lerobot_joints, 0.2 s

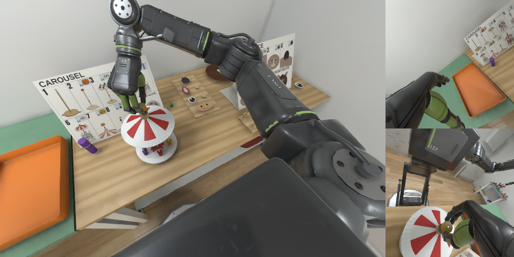R joints 89 21 -72 77 122 -100 -76, 435 -40 271, 2 0 -100, -77 64 -2, 22, tips 14 27 124, 23 64 126, 6 65 126, -10 43 56, -22 42 51. L joints -38 85 87 107 92 -102 12, 331 483 397, -1 0 -100, -100 0 1, 96, tips 15 12 123, 21 -106 124, 4 -106 125, -13 -107 122, -28 -104 102. Torso joints 423. Base. Head -29 54. Camera 86 -32 582, 51 -28 -81, -48 -88 0
{"right_j1.pos": 89.4, "right_j2.pos": 21.4, "right_j3.pos": -72.0, "right_j4.pos": 77.4, "right_j5.pos": 121.7, "right_j6.pos": -100.1, "right_j7.pos": -76.3, "right_grip.pos": 23, "right_thumb_x.pos": 14.1, "right_thumb_y.pos": 27.3, "right_thumb_z.pos": 124.1, "right_index_x.pos": 23.4, "right_index_y.pos": 64.5, "right_index_z.pos": 125.7, "right_middle_x.pos": 5.8, "right_middle_y.pos": 65.0, "right_middle_z.pos": 125.7, "right_ring_x.pos": -10.0, "right_ring_y.pos": 42.9, "right_ring_z.pos": 55.7, "right_little_x.pos": -21.8, "right_little_y.pos": 41.7, "right_little_z.pos": 51.2, "left_j1.pos": -38.1, "left_j2.pos": 84.8, "left_j3.pos": 87.2, "left_j4.pos": 107.1, "left_j5.pos": 92.3, "left_j6.pos": -102.3, "left_j7.pos": 12.4, "left_grip.pos": 100, "left_thumb_x.pos": 15.1, "left_thumb_y.pos": 12.0, "left_thumb_z.pos": 123.1, "left_index_x.pos": 21.1, "left_index_y.pos": -105.6, "left_index_z.pos": 124.2, "left_middle_x.pos": 4.0, "left_middle_y.pos": -106.2, "left_middle_z.pos": 125.3, "left_ring_x.pos": -12.5, "left_ring_y.pos": -106.9, "left_ring_z.pos": 121.5, "left_little_x.pos": -28.1, "left_little_y.pos": -104.4, "left_little_z.pos": 102.2, "t1.pos": 423.4, "forward.pos": 0.0, "left.pos": 0.0, "turn_left.pos": 0.0, "pan.pos": -28.6, "tilt.pos": 54.4}

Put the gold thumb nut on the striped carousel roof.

{"right_j1.pos": 88.0, "right_j2.pos": 21.8, "right_j3.pos": -72.3, "right_j4.pos": 78.3, "right_j5.pos": 120.6, "right_j6.pos": -98.8, "right_j7.pos": -76.2, "right_grip.pos": 8, "right_thumb_x.pos": 14.8, "right_thumb_y.pos": 39.9, "right_thumb_z.pos": 121.1, "right_index_x.pos": 22.4, "right_index_y.pos": 57.7, "right_index_z.pos": 123.4, "right_middle_x.pos": 5.8, "right_middle_y.pos": 58.3, "right_middle_z.pos": 123.1, "right_ring_x.pos": -10.2, "right_ring_y.pos": 43.1, "right_ring_z.pos": 55.3, "right_little_x.pos": -21.1, "right_little_y.pos": 40.8, "right_little_z.pos": 52.0, "left_j1.pos": -38.1, "left_j2.pos": 84.8, "left_j3.pos": 87.2, "left_j4.pos": 107.1, "left_j5.pos": 92.3, "left_j6.pos": -102.3, "left_j7.pos": 12.4, "left_grip.pos": 100, "left_thumb_x.pos": 15.1, "left_thumb_y.pos": 12.0, "left_thumb_z.pos": 123.1, "left_index_x.pos": 21.1, "left_index_y.pos": -105.6, "left_index_z.pos": 124.2, "left_middle_x.pos": 4.0, "left_middle_y.pos": -106.2, "left_middle_z.pos": 125.3, "left_ring_x.pos": -12.5, "left_ring_y.pos": -106.9, "left_ring_z.pos": 121.5, "left_little_x.pos": -28.1, "left_little_y.pos": -104.4, "left_little_z.pos": 102.2, "t1.pos": 423.3, "forward.pos": -0.1, "left.pos": -0.1, "turn_left.pos": 0.0, "pan.pos": -28.5, "tilt.pos": 54.4}
